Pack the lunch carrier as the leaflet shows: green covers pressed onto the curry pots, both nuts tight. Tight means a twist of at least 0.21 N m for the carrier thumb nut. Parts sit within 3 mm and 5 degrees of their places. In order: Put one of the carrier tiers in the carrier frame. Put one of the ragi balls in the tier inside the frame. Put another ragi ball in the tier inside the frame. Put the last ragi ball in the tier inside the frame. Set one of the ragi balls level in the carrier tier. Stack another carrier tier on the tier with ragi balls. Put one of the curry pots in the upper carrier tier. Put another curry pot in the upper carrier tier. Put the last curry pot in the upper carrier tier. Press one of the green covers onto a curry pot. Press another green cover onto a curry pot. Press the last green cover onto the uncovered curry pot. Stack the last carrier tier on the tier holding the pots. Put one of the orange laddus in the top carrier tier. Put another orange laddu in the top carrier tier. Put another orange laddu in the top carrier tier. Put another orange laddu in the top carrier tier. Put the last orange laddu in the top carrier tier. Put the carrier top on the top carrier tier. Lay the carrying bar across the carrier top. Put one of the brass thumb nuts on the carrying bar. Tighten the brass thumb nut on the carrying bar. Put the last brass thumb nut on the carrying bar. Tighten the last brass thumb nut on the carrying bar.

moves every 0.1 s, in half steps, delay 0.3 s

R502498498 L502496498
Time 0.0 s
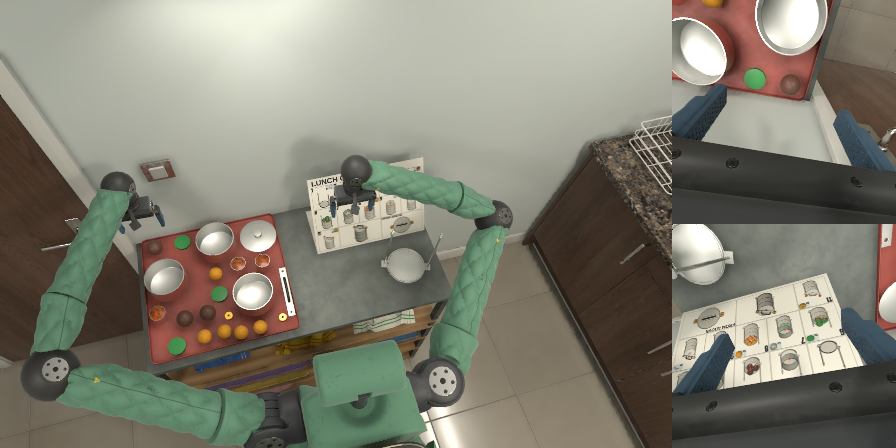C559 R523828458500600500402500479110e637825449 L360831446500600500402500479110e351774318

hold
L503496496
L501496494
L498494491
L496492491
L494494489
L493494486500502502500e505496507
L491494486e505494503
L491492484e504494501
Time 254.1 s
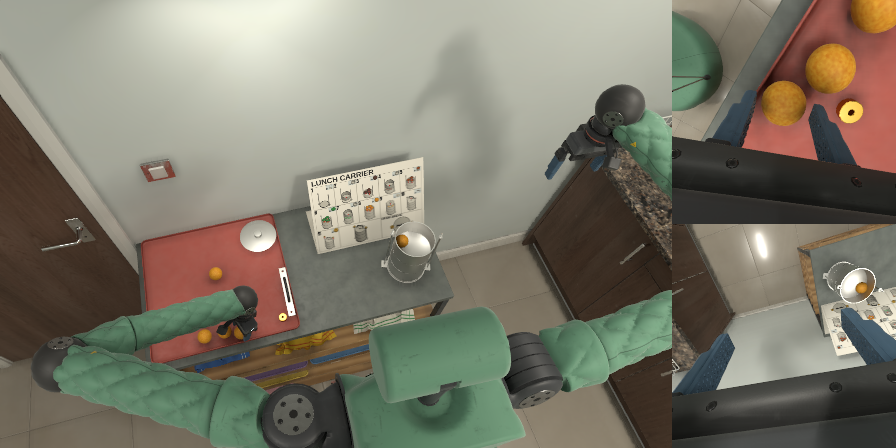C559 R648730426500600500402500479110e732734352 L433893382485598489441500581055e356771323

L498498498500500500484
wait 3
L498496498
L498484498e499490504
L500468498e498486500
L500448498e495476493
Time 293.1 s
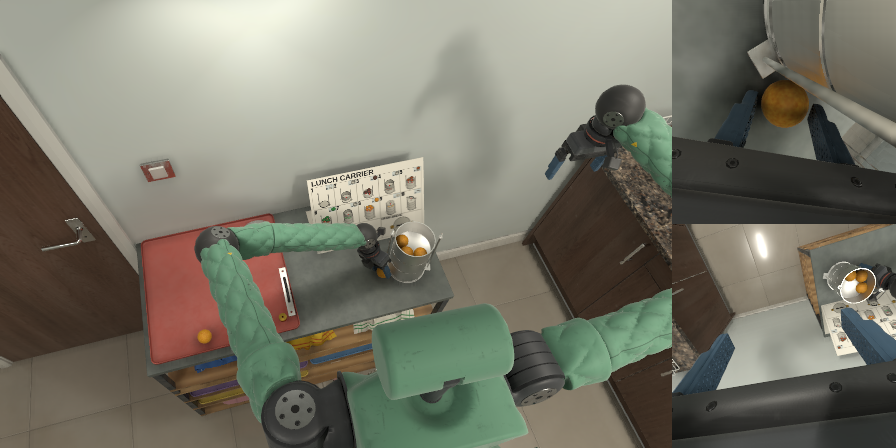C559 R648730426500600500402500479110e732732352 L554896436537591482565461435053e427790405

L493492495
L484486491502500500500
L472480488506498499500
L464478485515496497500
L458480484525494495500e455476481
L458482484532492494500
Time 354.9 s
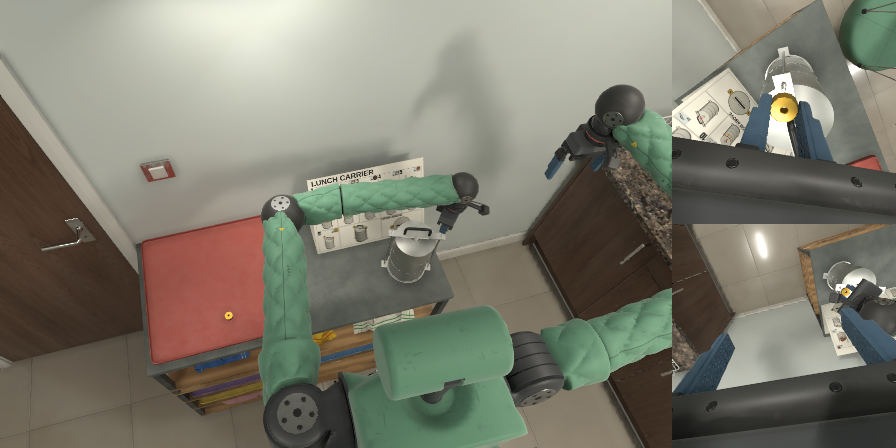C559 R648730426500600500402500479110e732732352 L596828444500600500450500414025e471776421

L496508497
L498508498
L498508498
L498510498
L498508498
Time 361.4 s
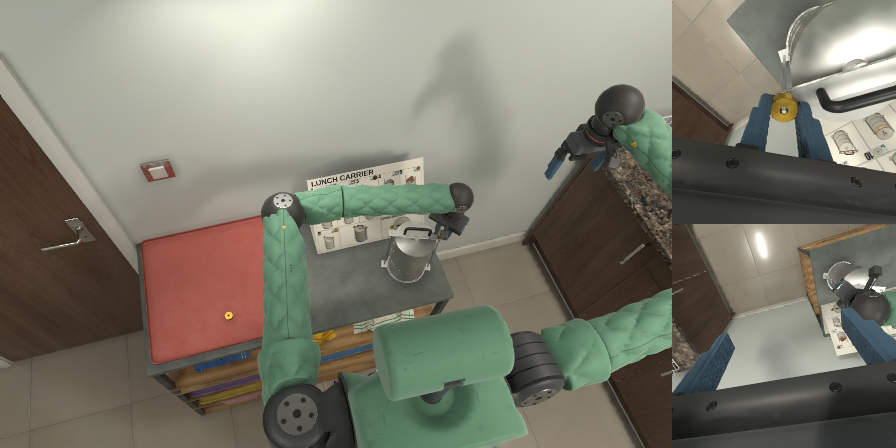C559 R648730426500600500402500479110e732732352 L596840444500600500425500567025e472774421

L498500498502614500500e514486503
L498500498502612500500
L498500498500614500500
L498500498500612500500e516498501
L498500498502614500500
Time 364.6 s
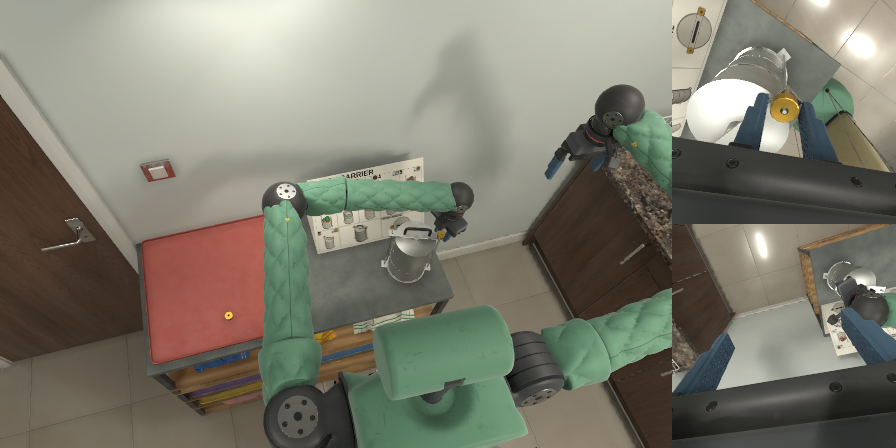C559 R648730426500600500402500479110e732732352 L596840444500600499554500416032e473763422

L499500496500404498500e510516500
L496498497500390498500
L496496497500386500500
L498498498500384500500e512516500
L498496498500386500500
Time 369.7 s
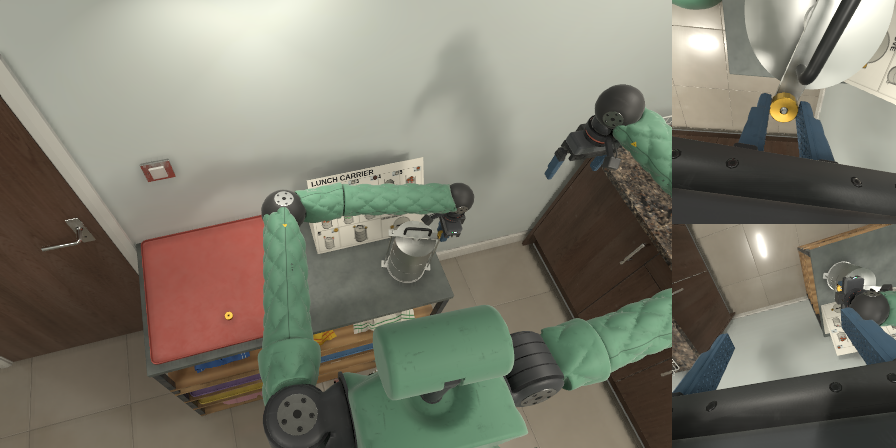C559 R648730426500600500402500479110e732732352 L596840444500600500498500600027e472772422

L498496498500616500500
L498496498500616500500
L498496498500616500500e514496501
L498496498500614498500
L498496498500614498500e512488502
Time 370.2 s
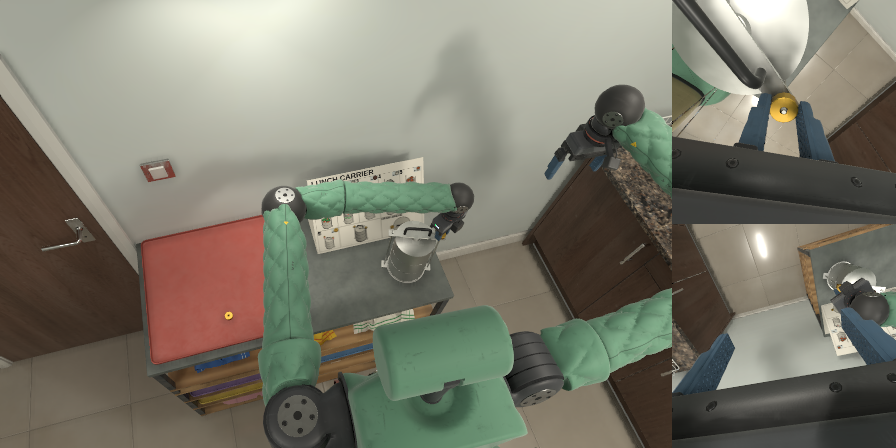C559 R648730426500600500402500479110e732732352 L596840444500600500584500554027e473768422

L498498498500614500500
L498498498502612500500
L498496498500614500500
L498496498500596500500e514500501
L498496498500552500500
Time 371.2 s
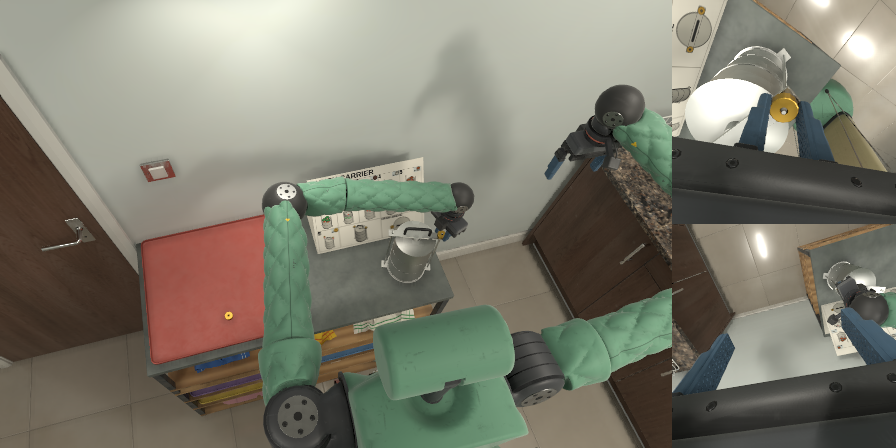C559 R648730426500600500402500479110e732732352 L596840444500600500556500417027e473764422

hold
L498496498502500500500
L499498496502480500500
L499498496500438500500e516510501
L496498497500402500500
L496496497500388500500
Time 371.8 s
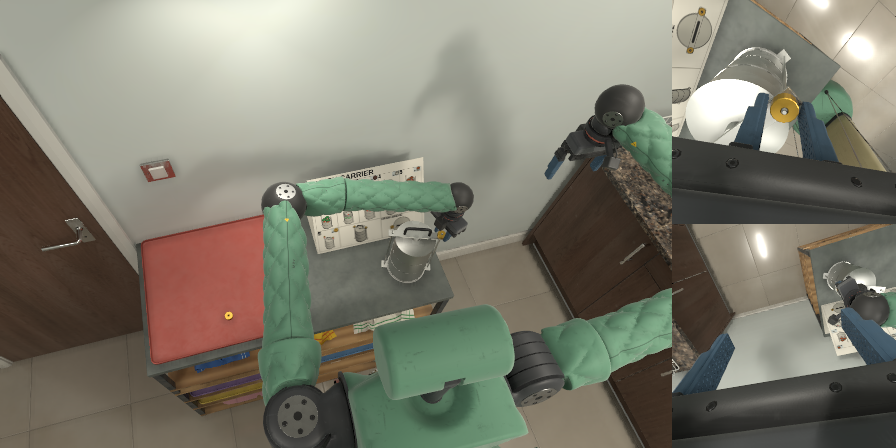C559 R648730426500600500402500479110e732732352 L596840444500600500555500417032e473764422

L499496496500386500500e510512500
L498496498500384500500
L498496498500384500500
L498498498500386500500e508518500
L498496498500386500500
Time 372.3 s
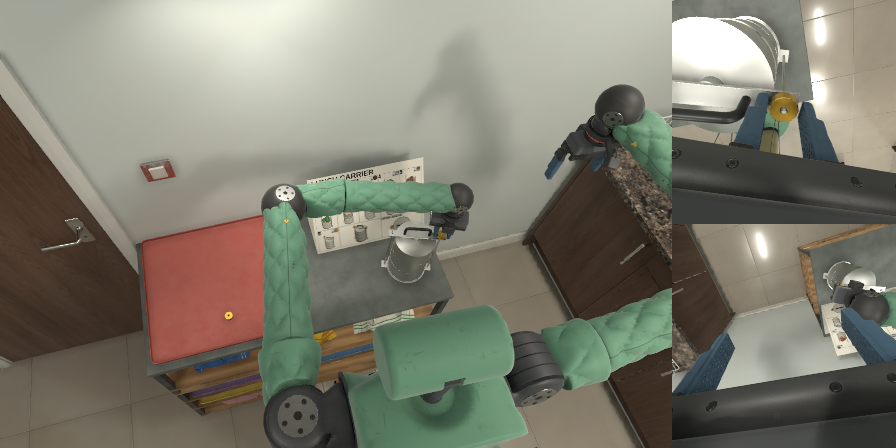C559 R648730426500600500402500479110e732732352 L596840444500600500600500491032e473766422

L498496498500384500500
L499496496500386500500e513520498
L497498495500386500500
L498498498500386500500e515518499
L496500497500384500500
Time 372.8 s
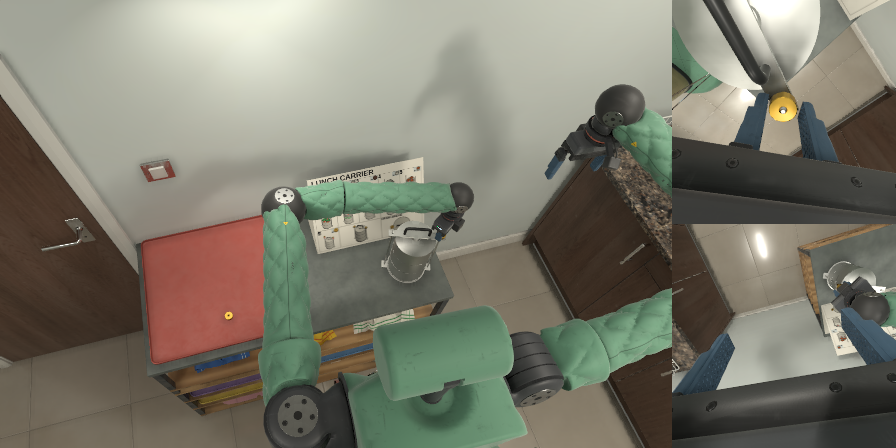C559 R648730426500600500402500479110e732732352 L597840444500600500560500580032e472769422

L498494498500386500500e510514500
L499498496500384500500
L498498498500388500500
L498496498500386500500
L498496498500384500500e511520498
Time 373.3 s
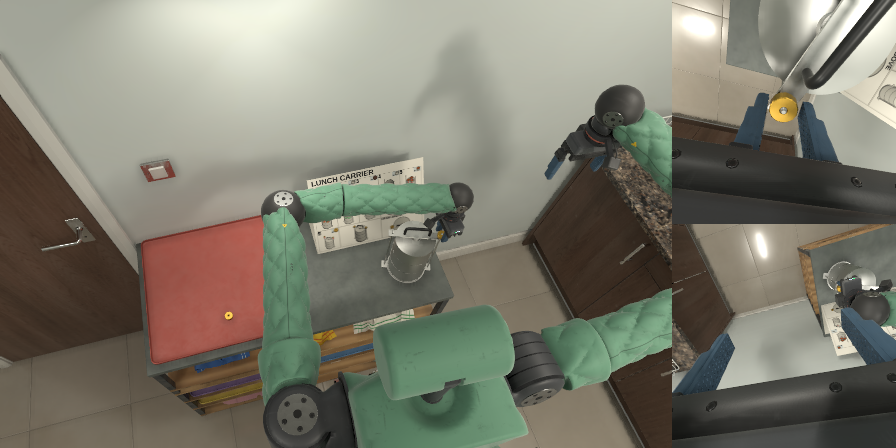C559 R648730426500600500402500479110e732732352 L596840444500600500463500593032e472772421

L499496496500384500500
L499498496500386500500
L499498496500384500500
L498498498502384500500e511526496
L496496497502384500500
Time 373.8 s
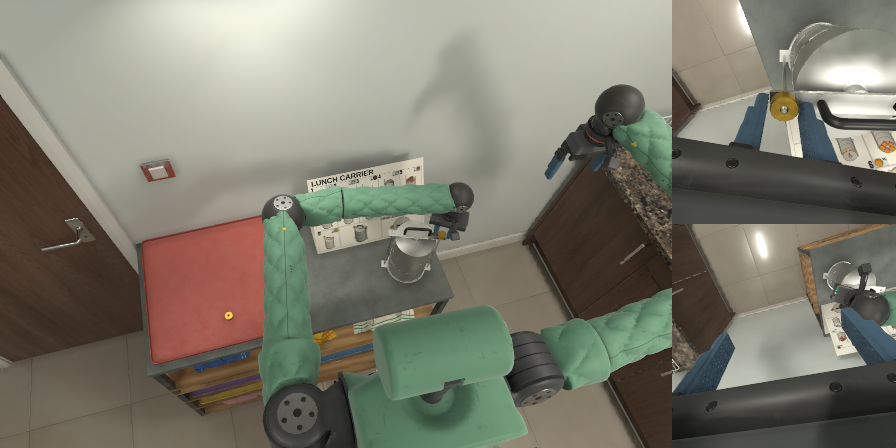C559 R648730426500600500402500479110e732732352 L596840444500600500402500518032e472776421

L496498497500386500500e511526496
L498498498500386500500
L500496498500408500500
L499496496500450500500
hold
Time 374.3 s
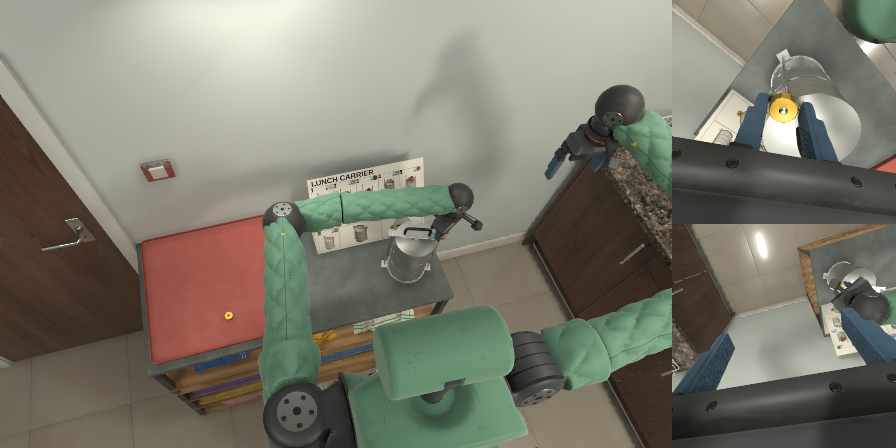C559 R648730426500600500402500479110e732732352 L596840444500600500427500432032e472783420

hold
hold
L498498498502500498493
hold
L498496498500500500500
hold
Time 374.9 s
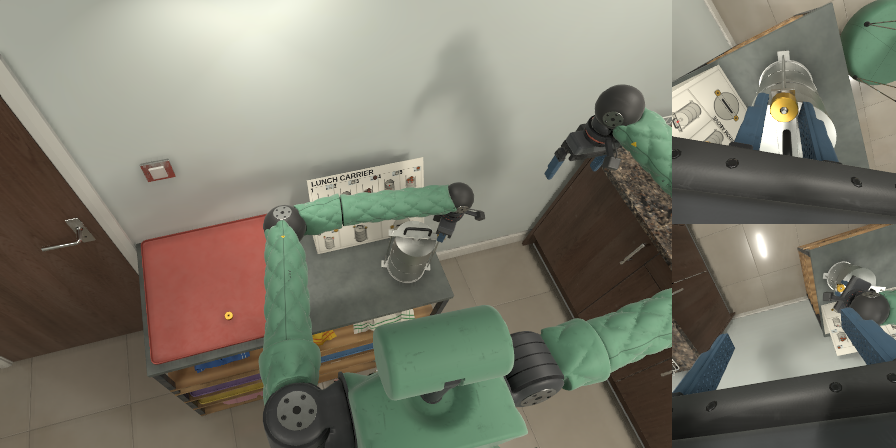C559 R648730426500600500402500479110e732732352 L596840444500600500462499408032e472786419

L498496498500522500500e512492502
L498496498500564500500
L498496498500598500500e511476506
L498496498500612500500
L498496498500618500500
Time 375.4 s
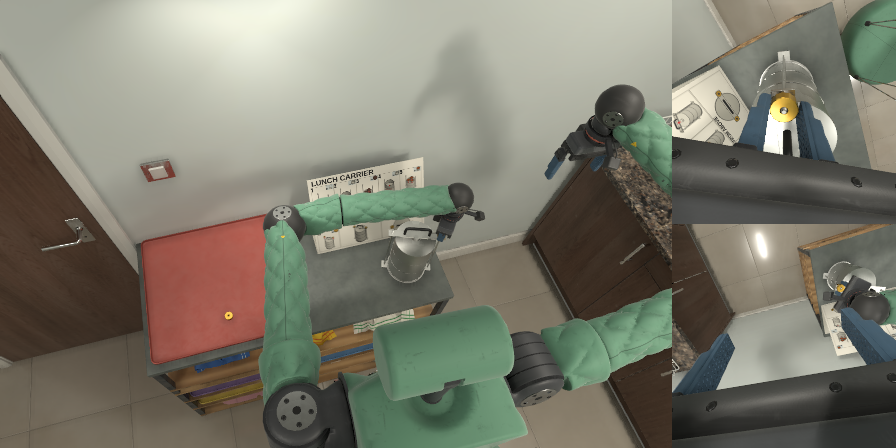C559 R648730426500600500402500479110e732732352 L596840444500600500461500408027e472786419

L498496498500616500500e511478504
L498496498500614500500
L498496498500614500500e511480504
L498496498500614500500
L498496498502616500500e511480504
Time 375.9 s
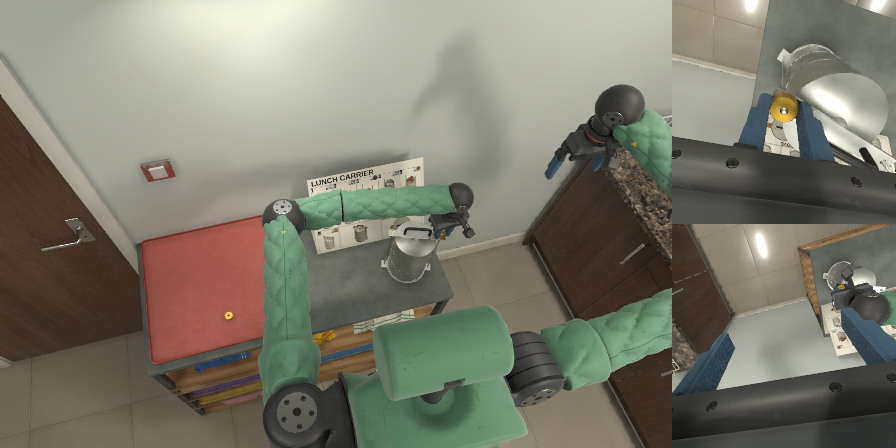C559 R648730426500600500402500479110e732732352 L596840444500600500402500482027e472780420

L498496498500616500500
L498496498500616500500e512486502
L498496498500614500500
L498496498500614500500e514488503
L498496498500614500500
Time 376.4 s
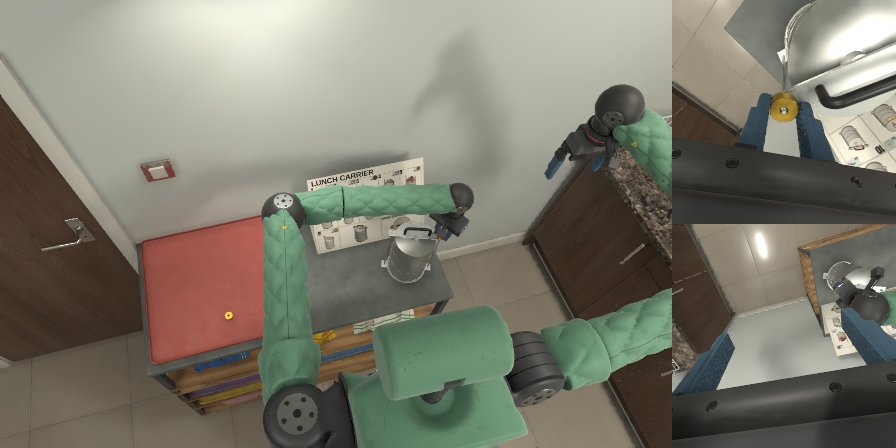C559 R648730426500600500402500479110e732732352 L596840444500600500434500575027e472774421

L498496498500612498500e514490503
L498496498500614498500
L498496498502616500500e514488503
L498496498502614500500
L498496498500612500500e512490502
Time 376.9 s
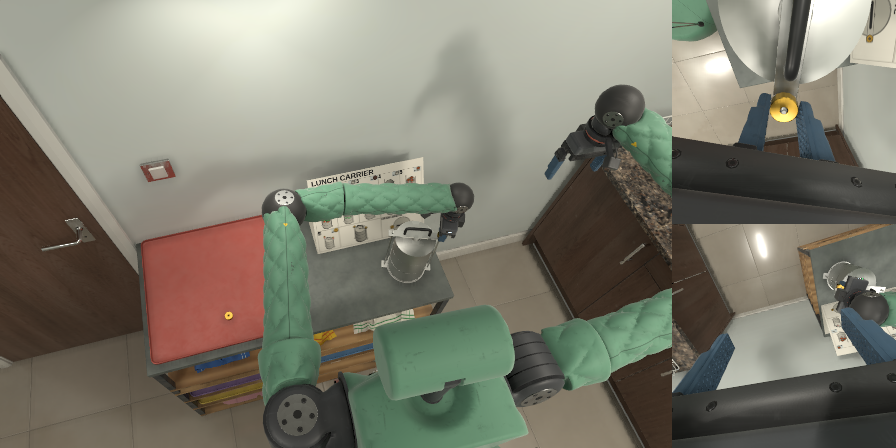C559 R648730426500600500402500479110e732732352 L596840444500600500528500596027e472770422

L498496498500614500500
L498496498500616500500
L498496498500616500500e514498501
L498496498500614500500
L498496498500614498500e514496501
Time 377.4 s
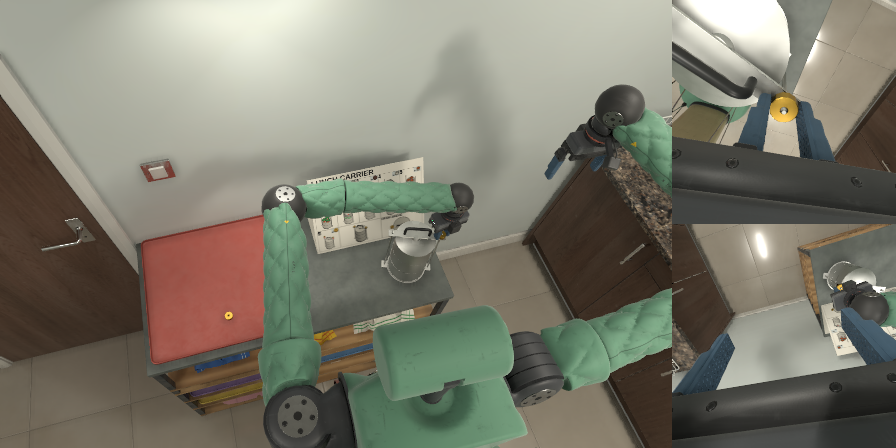C559 R648730426500600500402500479110e732732352 L596840444500600500596500526027e473766422

L498496498500616498500
L498496498500596500500
L498496498502552500500
hold
hold
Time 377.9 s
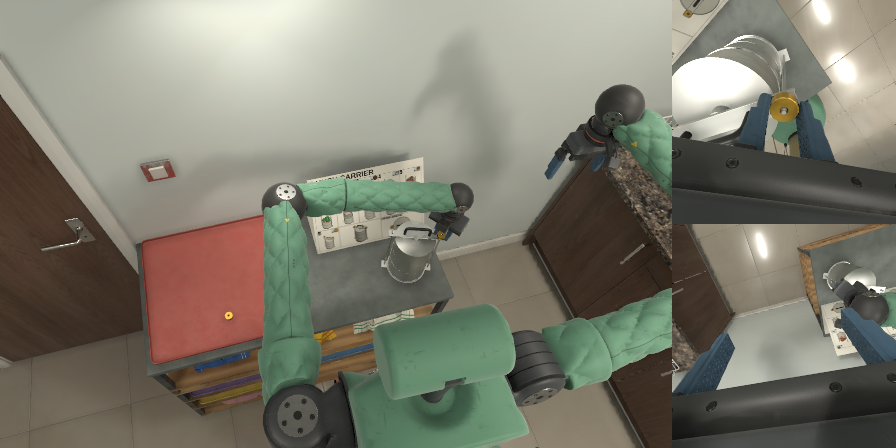C559 R648730426500600500402500479110e732731352 L596841444500600500573500431027e473764422

L498496498500500500504
hold
hold
hold
L499498496500494498500
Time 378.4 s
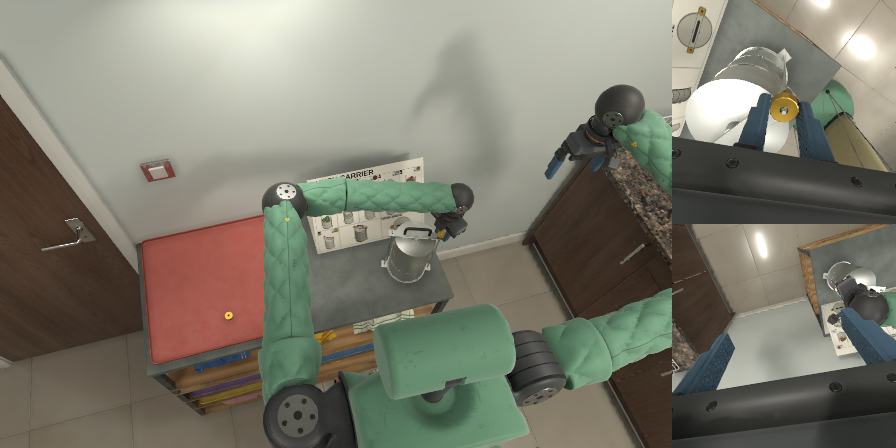C559 R648730426500600500402500479110e732732352 L596841444500600500555500417027e473764422

L499498496500458498500
L496498497500416500500
L496496497500392500500e510512500
L498496498500388500500
L498496498500384500500
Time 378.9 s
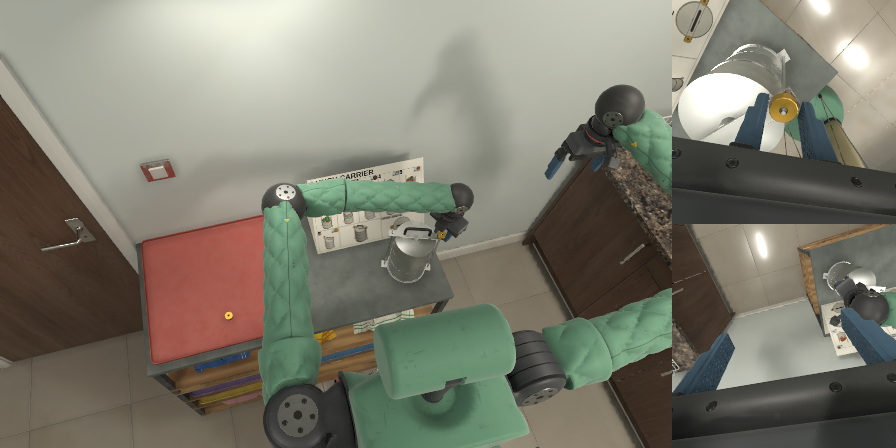C559 R648730426500600500402500479110e732732352 L597841444500600500570500429031e473765422

L499496496500386500500
L498496498500384500500e513520498
L498498498500384500500
L498498498500384500500e512514500
L497498495500384500500
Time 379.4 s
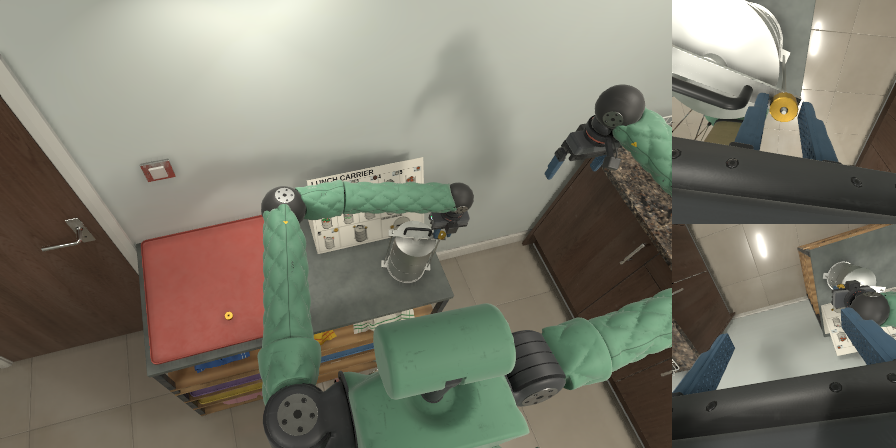C559 R648730426500600500402500479110e732732352 L596840444500600500599500511031e472768422

L498494498500384500500
L498494498500384500500
L499498496500386500500e513520498
L499498496500388500500
L498496498500386500500
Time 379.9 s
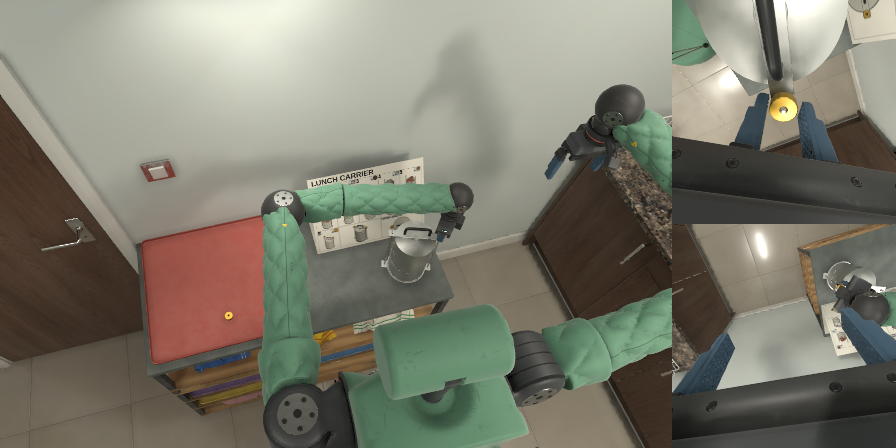C559 R648730426500600500402500479110e732732352 L596840444500600500532500595031e472771421

L498498498500384500500
L498498498500386500500e513524496
L496498497500386500500
L498496498500384500500
L499498496500386500500e513528496
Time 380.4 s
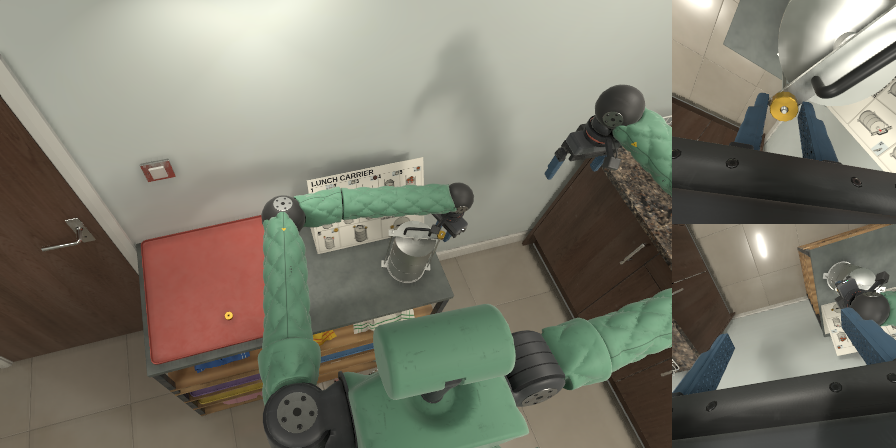C559 R648730426500600500402500479110e732732352 L597840444500600500437500578031e472777421

L499496496500386500500
L498496498500386500500
L498496498500384500500e513530494
L498498498502384500500
L498496498502386500500
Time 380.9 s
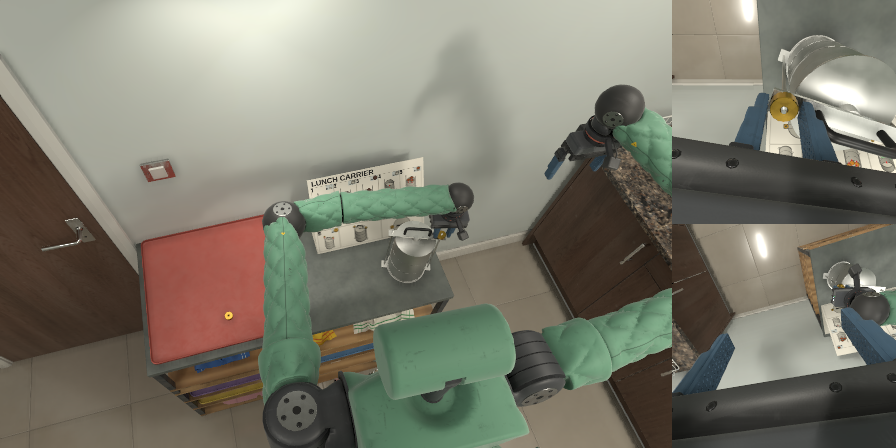C559 R648730426500600500402500479110e732732352 L596840444500600500401500487031e472783420

L499498496500392500500e514538491
L496496497500428500500
L499496496500468500500
hold
hold
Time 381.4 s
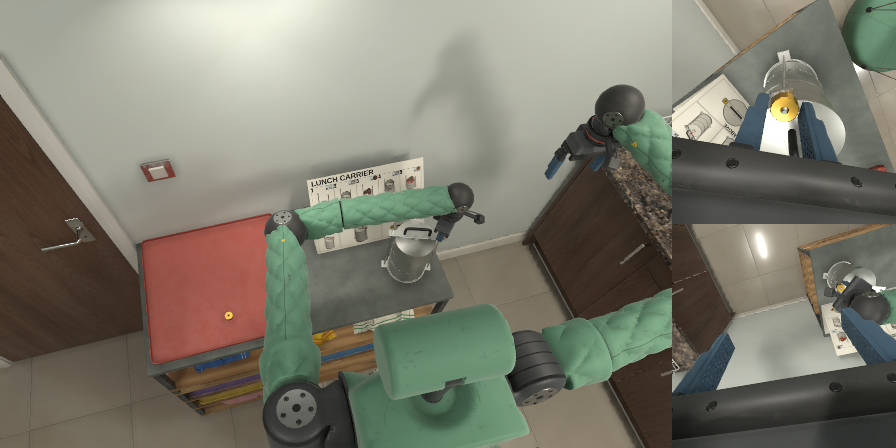C559 R648730426500600500402500479110e732732352 L596840444500600500456500410031e473791418

L496498497500500500494
hold
hold
L498496498
L498496498502506500500
L498496498502540498500
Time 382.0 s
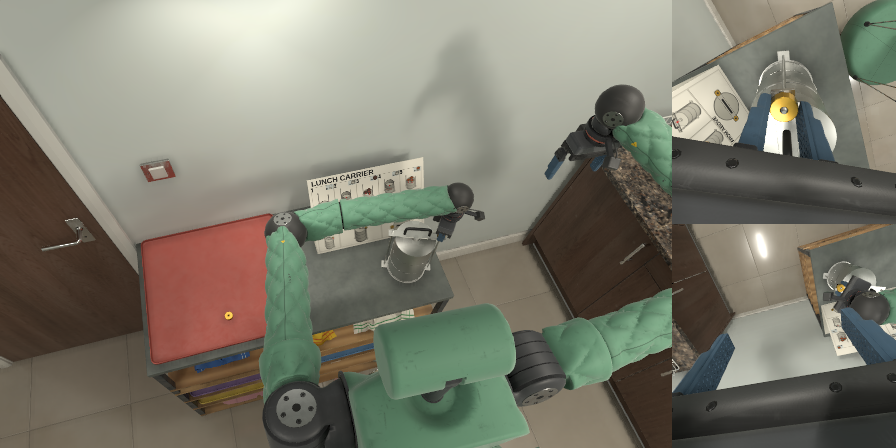C559 R648730426500600500402500479110e732732352 L596840444500600500462499408027e473792417

L498496498500584500500e509474508
L498496498500608500500
L498496498500614500500
L498496498500612500500e511470508
L498496498500614500500
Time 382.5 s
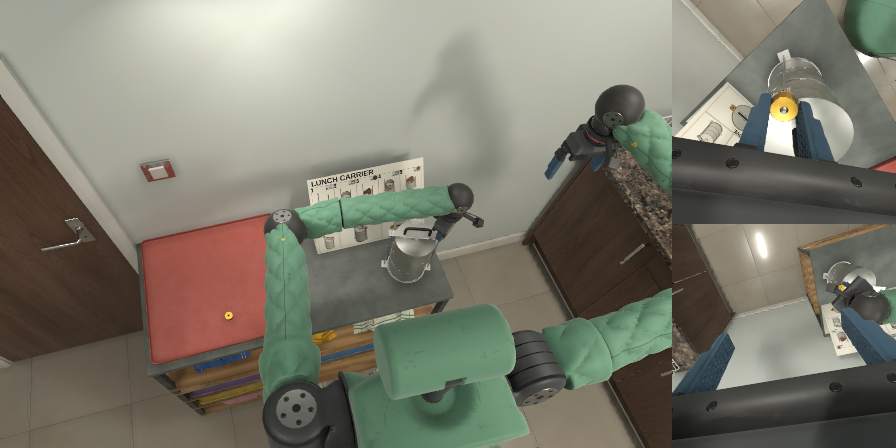C559 R648730426500600500402500479110e732732352 L596840444500600500437500422027e472790418

L498496498500614500500
L498496498500616500500e511476506
L498496498500616500500
L498496498500616500500
L498496498500614500500e513480505
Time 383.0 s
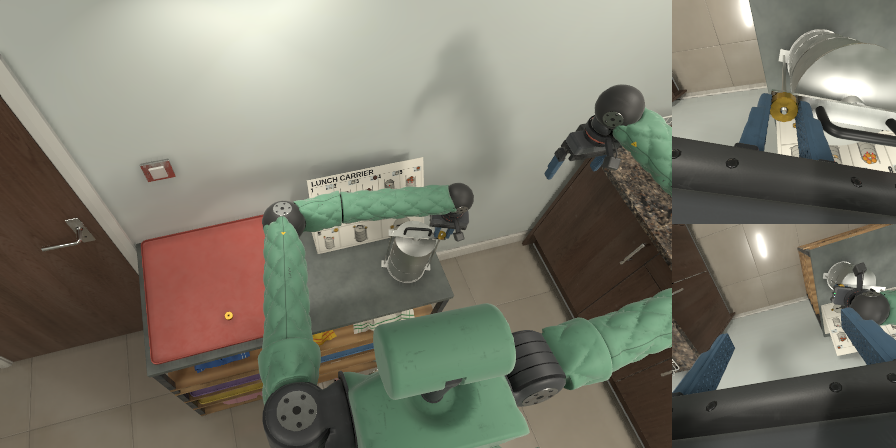C559 R648730426500600500402500479110e732732352 L596841444500600500402500522026e472782420

L498496498500614500500
L498496498502614500500
L498496498502612500500e514486503
L498496498500614500500
L498496498500616500500e511480504
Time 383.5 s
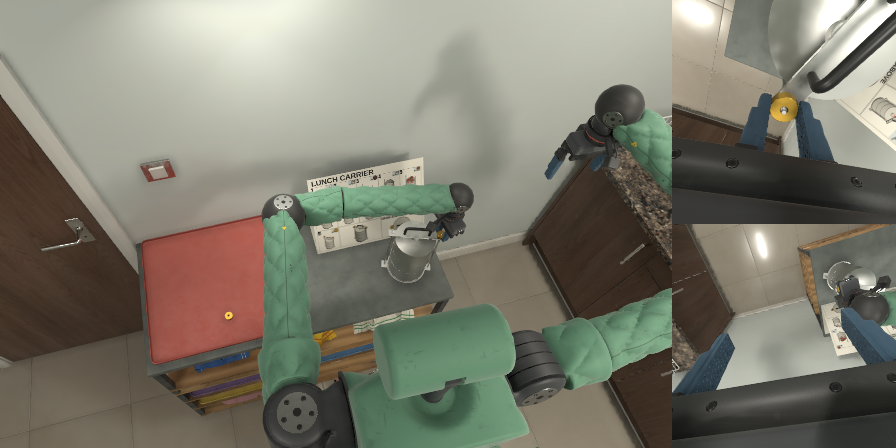C559 R648730426500600500402500479110e732732352 L596841444500600500459500591026e472775421

L496496497500616500500
L496496497502616500500
L498496498500614500500e512488502
L498496498500614500500
L498496498500614500500
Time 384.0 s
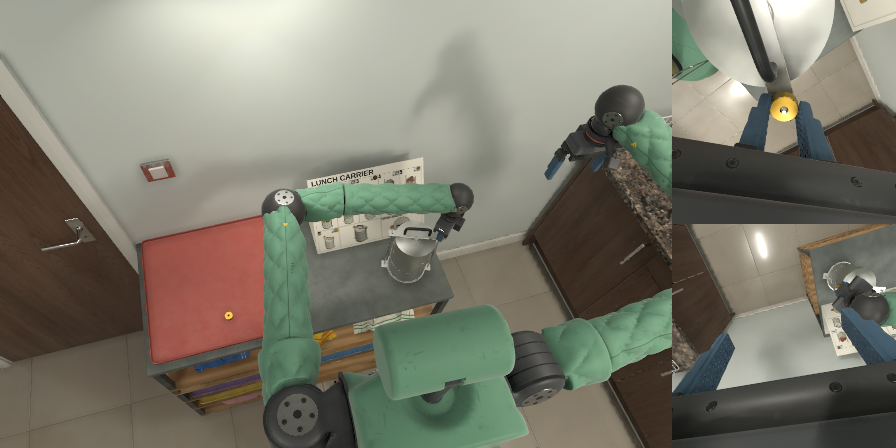C559 R648730426500600500402500479110e732732352 L596841444500600500564500577026e472770422

L498496498500616500500e516496501
L498496498500612500500
L498496498500612498500e512488502
L498498498500616498500
L498496498502610500500
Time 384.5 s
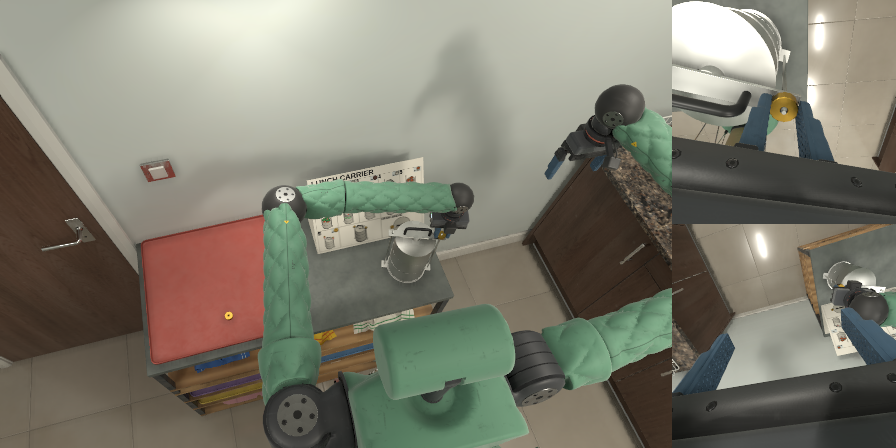C559 R648730426500600500402500479110e732732352 L596840444499600500599501485026e473767422

L498496498502574500500
L498496498500532500500
hold
hold
L498498498500500500506
